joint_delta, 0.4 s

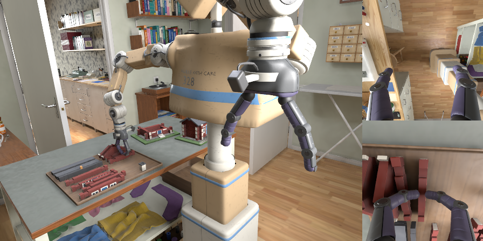R joints 14 88 -69 108 -36 -16 11, 150 -511 25, 0 0 -100, 1 100 0, 10, tips 0 -14 130, 0 12 131. L joints 128 -13 110 84 84 37 -67, 408 391 398, 0 0 -100, 0 -100 0, 126, tips 0 75 146, 0 -74 147. Torso joints 629. Base. Camera 769 570 575, -67 -68 -30, -70 71 -5

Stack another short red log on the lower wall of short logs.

R506535508538486507520490t500509494i500485491 L500500500500500500499500 B500500500
